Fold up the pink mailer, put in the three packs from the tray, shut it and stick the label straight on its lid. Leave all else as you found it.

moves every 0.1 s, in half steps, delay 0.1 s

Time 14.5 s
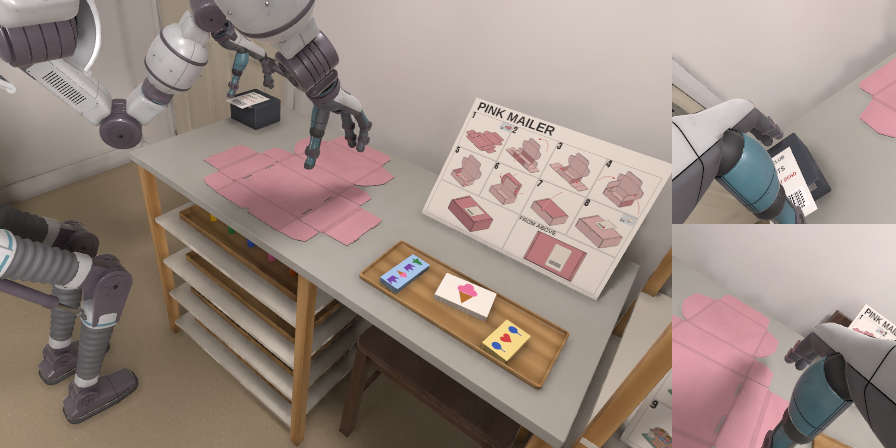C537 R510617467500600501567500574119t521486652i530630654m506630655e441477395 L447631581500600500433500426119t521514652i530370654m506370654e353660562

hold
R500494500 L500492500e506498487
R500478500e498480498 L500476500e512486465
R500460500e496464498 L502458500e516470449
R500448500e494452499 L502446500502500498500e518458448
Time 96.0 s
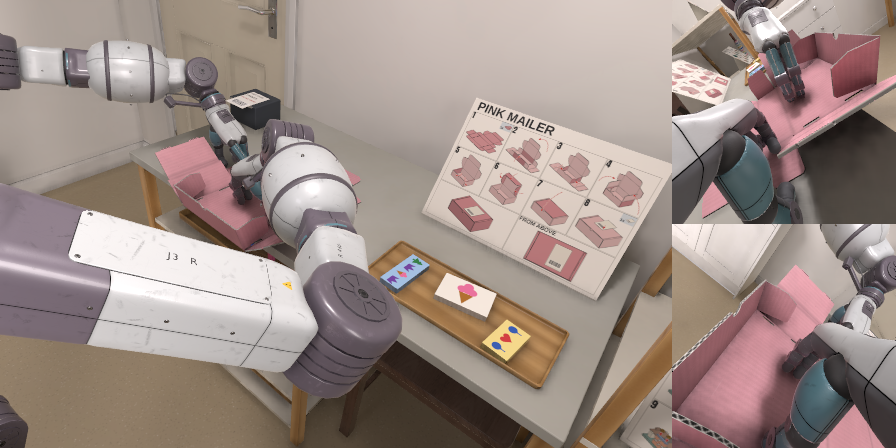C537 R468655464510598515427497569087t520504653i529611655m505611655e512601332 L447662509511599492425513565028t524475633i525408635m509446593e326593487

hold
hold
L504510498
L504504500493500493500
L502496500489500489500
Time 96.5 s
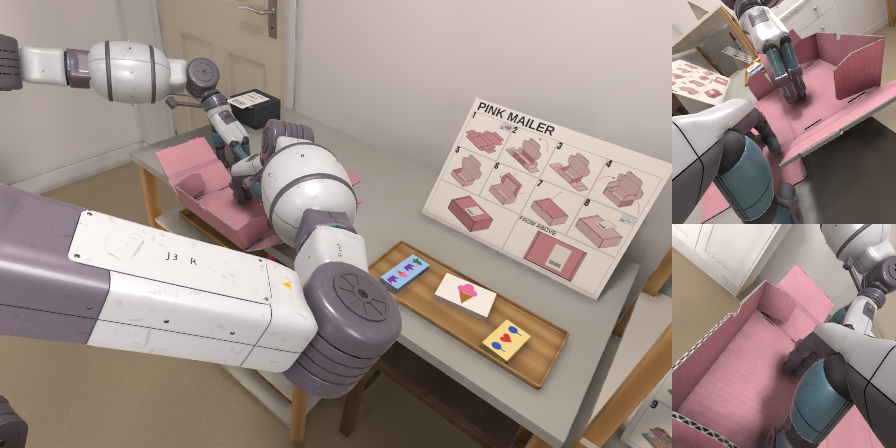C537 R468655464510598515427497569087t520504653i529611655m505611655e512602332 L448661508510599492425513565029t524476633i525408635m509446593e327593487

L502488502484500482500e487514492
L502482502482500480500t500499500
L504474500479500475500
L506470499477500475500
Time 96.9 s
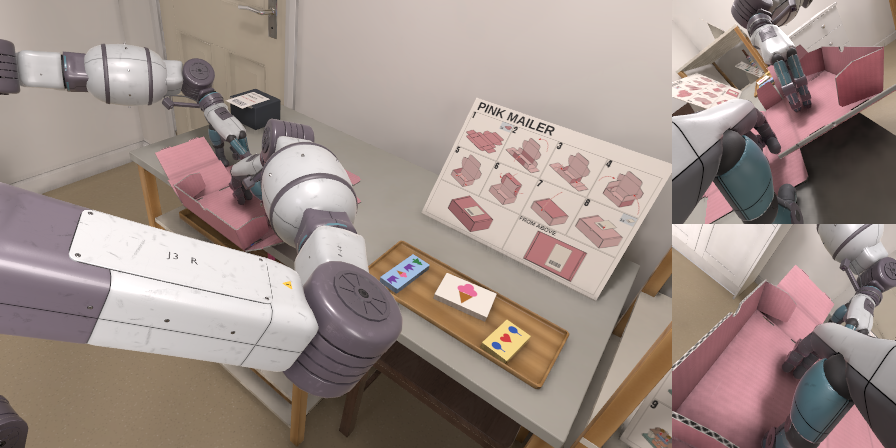C537 R468655464510598514427497569087t520504653i529611655m505611655e512601332 L448659508521596483427527563030t524477634i525408635m509446593e324596486

L511468493479500475500t500498499
L520464486480500478500t500497498
L531464475486502484500e507510495
L542470466493502493500e514500502
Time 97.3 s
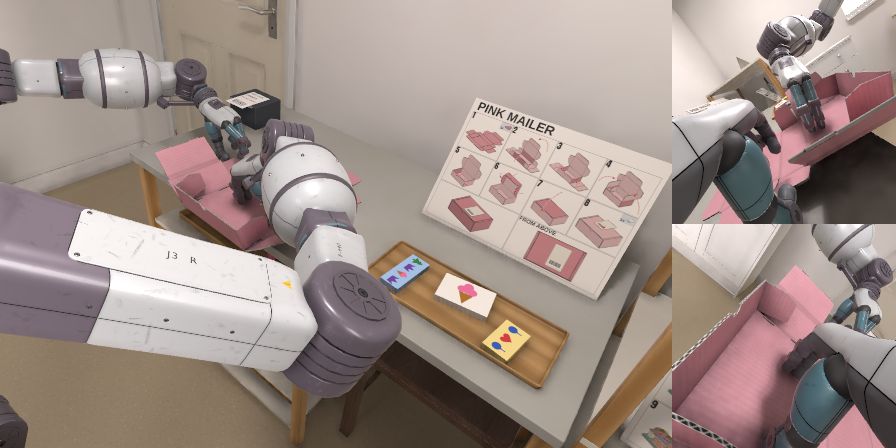C537 R468655464510598515427497569087t520503653i529610655m505611655e512601332 L449650507536588470433547558029t524477633i525408635m509446593e322601484

L553486458502502502500t500499501e520494504
L557502454507500509500t500501502e526492503
L560518452510500515500e534490504
L557530454512500517500t500506504e540488504
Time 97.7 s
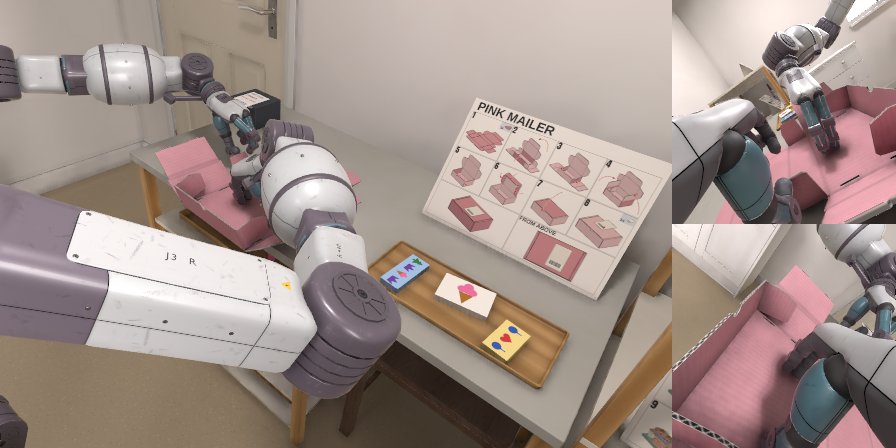C537 R468655464510598515428497569087t520504653i529611655m505611655e512601332 L458644500536589471433546558022t524470629i525408635m509446593e326598485

L555528460514500518500t500504502
L548526465516500518500t500503502
L538534470516500518500
L531538477514500518500
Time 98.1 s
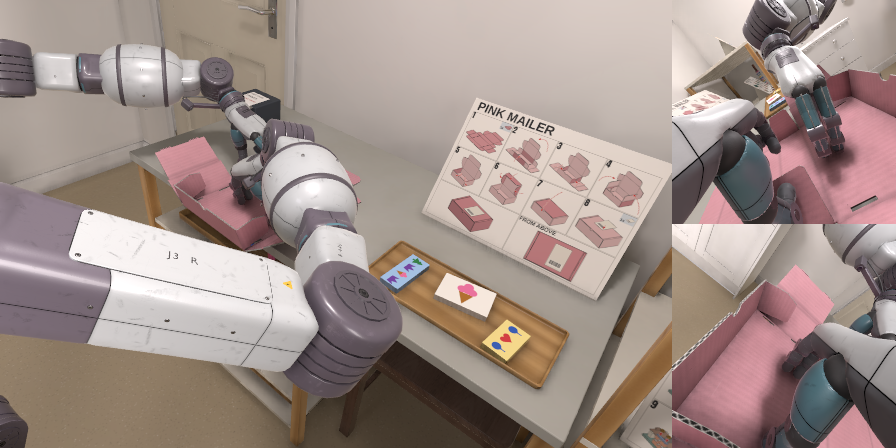C537 R468655464510598514427497569087t520504653i529611655m505611655e512601332 L468650491524595480428531562029t524477634i525408635m509446593e335596486

L524540485512500515500
L520538486511500511500t500499500
L511526493507500507500t500499499
Lt500499499
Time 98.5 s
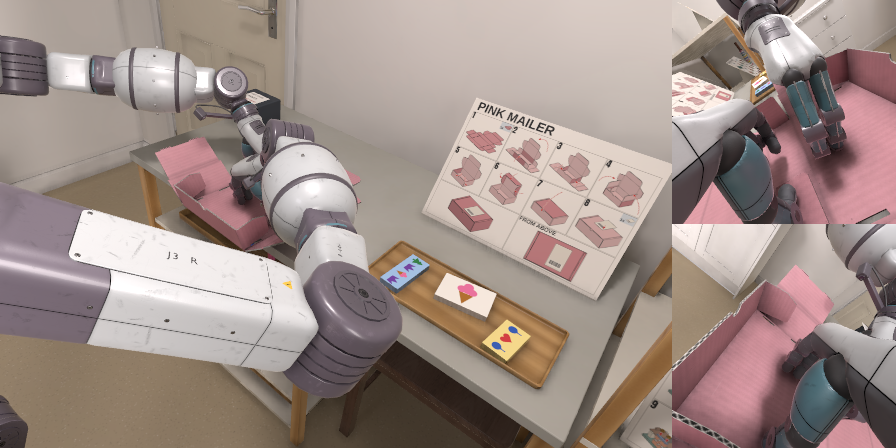C537 R468655464510598514427497569087t520504653i529611655m505611655e512601332 L472658487513599489426517565030t524477635i525408635m509446593e342594485

Le502492504
hold
Lt500499500
hold
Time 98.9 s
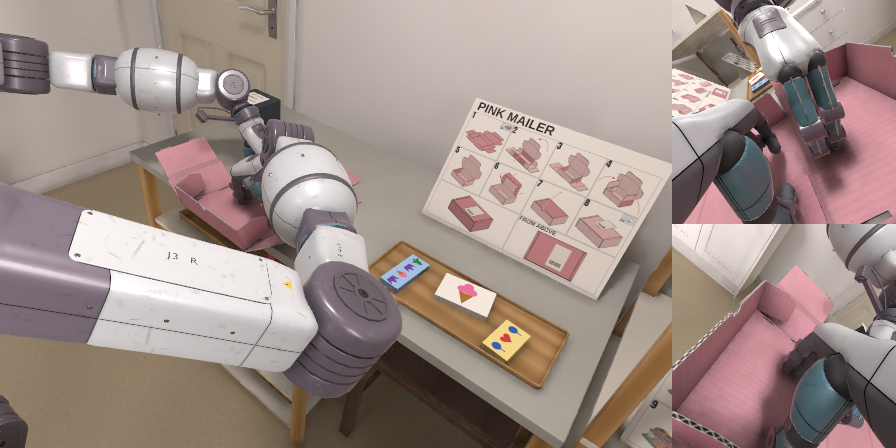C537 R468655464510598514427497569087t520504653i529611655m505611655e512601332 L472658487512599491426515565029t524476634i525408635m509446593e342593486

R502526498t501505501i501498500m500497500 L502502504498500502500t500499500i500501501
R502514500t502514501i501492500m500493500 L494488515493500509500t500496500i500504501
R502502502500500500500t502526500i501484500m500490499 L487472527486500517500t500495500i500505500
R500500502t503534497i500478499m501489498 L478464534481500522500t500495500i501505500
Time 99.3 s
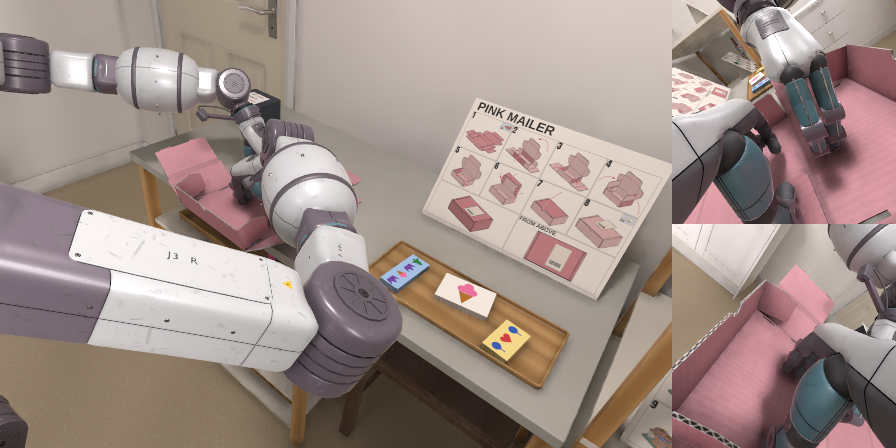C537 R469655464510598514428498569084t520505653i529611654m505608655e512601332 L472657488510599489425515565026t524474633i525410635m509446593e343592486

Rt503531495i500480498m501488498 L474468533477500526500i501505500
Rt502524494i500481496m500485498 L470480533479502528500t500498500i501505500
R500500500t501516496i500484497m500485499 L473490529479502528500t500498500i500505500
Rt501512497i500487498m500487499 L475500525483502522500t500497500i500505500
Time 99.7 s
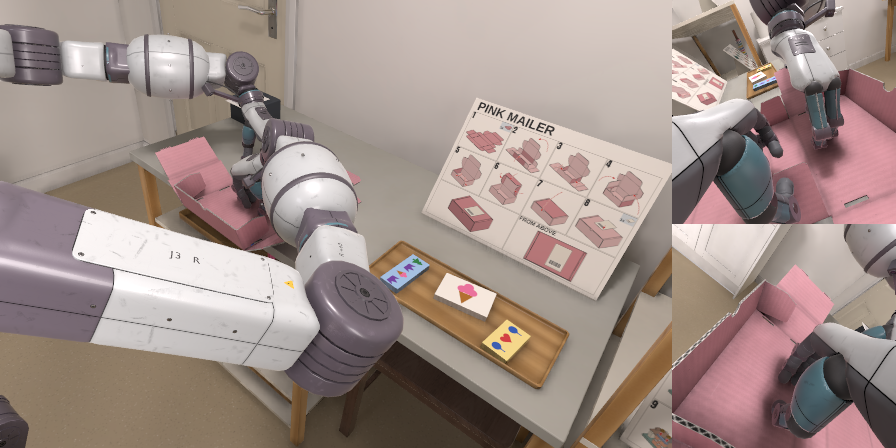C537 R468655464510598514428497569026t523542649i529584652m506592652e512601332 L466651494493597475423511563018t524469633i526416635m509446593e350588487

Rt498482506i500509504m500504503 L481504522486502517500t500497500i500505500
Rt498481506i500509504m500505503 Lt500497500i501505500
Rm500501502 Lt500497500i501505500
Lt500496500i501505500
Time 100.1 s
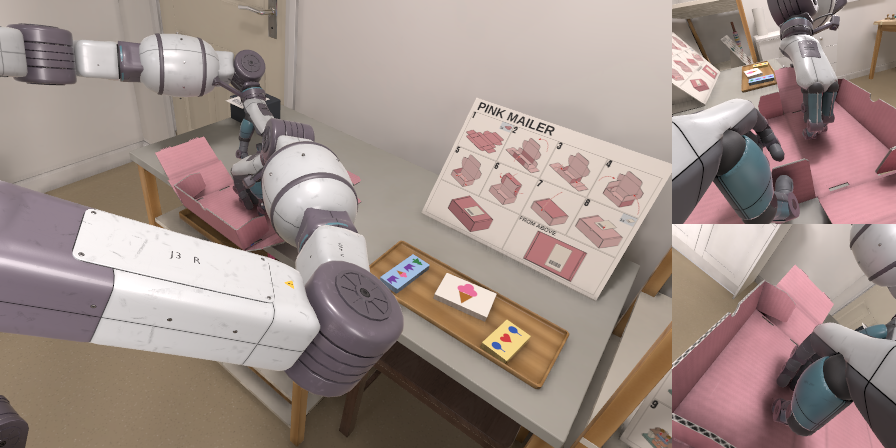C537 R469655464510598514427497569028t522537652i529582654m506588654e512601332 L462651498482592465423509563011t524466634i526423635m509446593e357587485

R500500500i501501500 L500500500500500500500t500496500i500505500
Lt500496500i500505500
R500500500 L495504506498500502500t500496500i501505500
R498500498 L487506511493500507500t500495499i501505500
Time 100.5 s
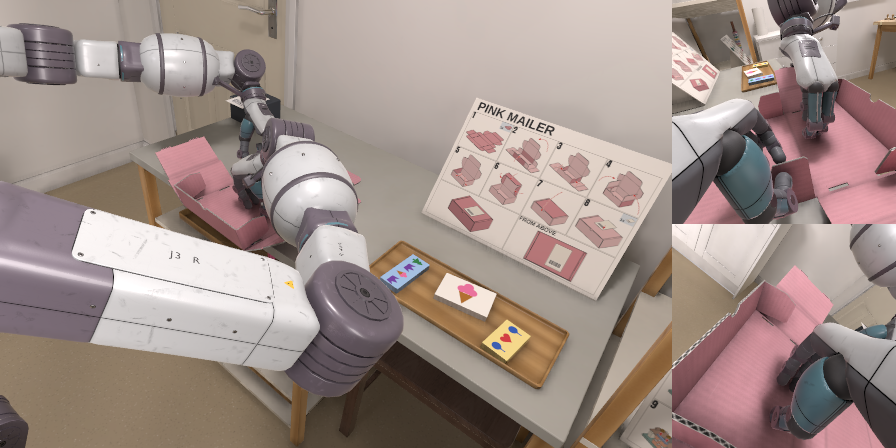C537 R469654464510598514427497569032t522532653i530584655m506584654e512601332 L461650498482592465423508563004t524462634i527429636m509446593e357586485

L482510518491500509500t500495500i501505500
R500500498 L484510520491500509500t500495500i500503500
L488510515493500507500t500495500
L495504508t500500499
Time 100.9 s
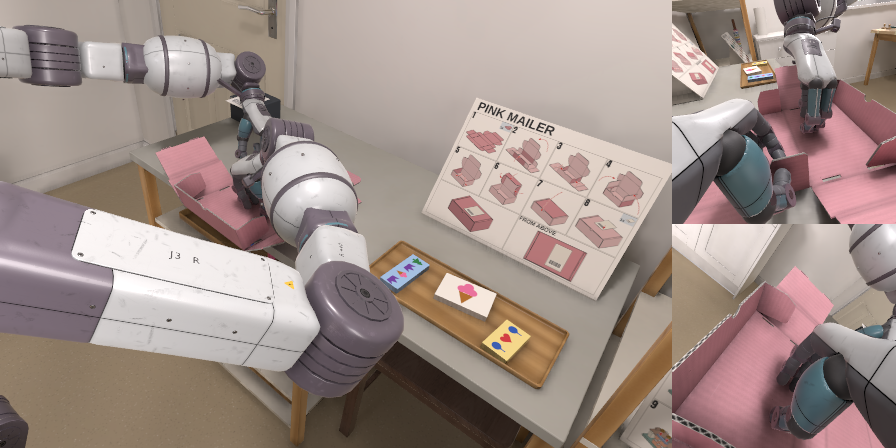C537 R468654464510598514427497569032t522532653i530584655m506584654e512601331 L458652501477589460422508562000t524456634i528434636m509446593e361587484

Lt500494496i501507496m500500498
L500502500t502488493i503513492m500501496
Lt502484491i503516489
Li503515490m500500496
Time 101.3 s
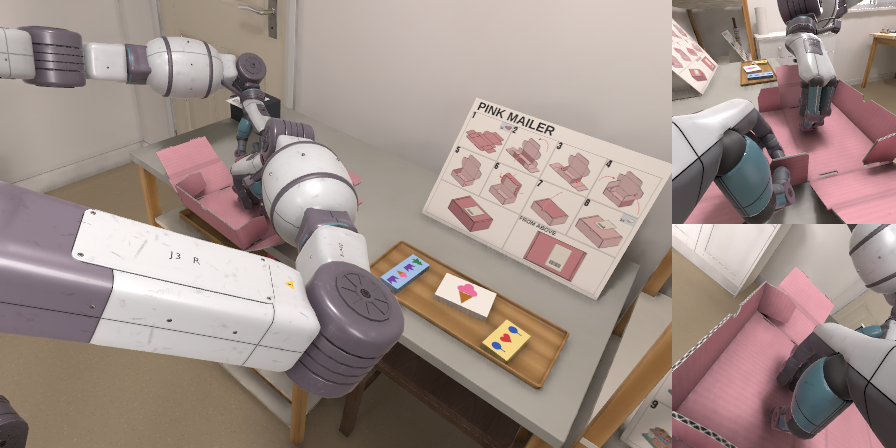C537 R469654464510598514427497569032t522532653i530584655m506584654e512601331 L458652502476588459422507562000t524454633i528436635m509446591e363587483

R500506500 Lt502483492i503516490m500500496
R500512500 Li503516490m500500496
R500520500 Lm500500496
R500526500i499500500 Lt502483491i503516489m500500496
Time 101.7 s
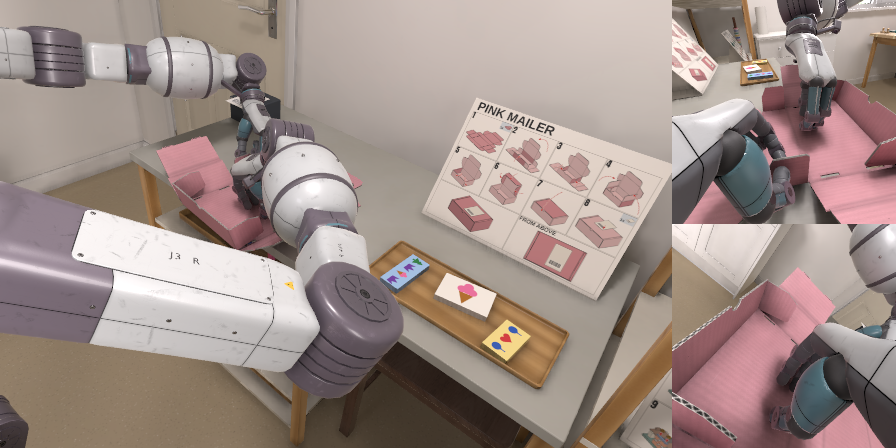C537 R468655464510598515427497569032t522532653i530584654m506584654e512601331 L458652502476588459422507562000t524454633i528436635m509446586e363587483

R500530498
Lm500500497
Rt501501501i500501501
Lm500499498
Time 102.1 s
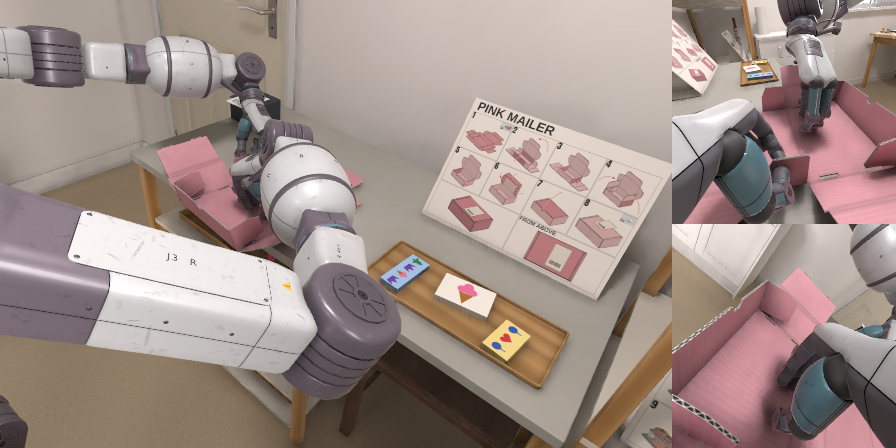C537 R468655464510598515428497569032t520531653i529583654m506584654e512602331 L457652501476588459422507562000t524454633i528436636m509446581e363587483

Rt502502501i501501501
R504530500 L498500500505502494500m500498498
Ri501502501 L495494493513502487500
L487490489522500480500
L484490482527500475500e386496526
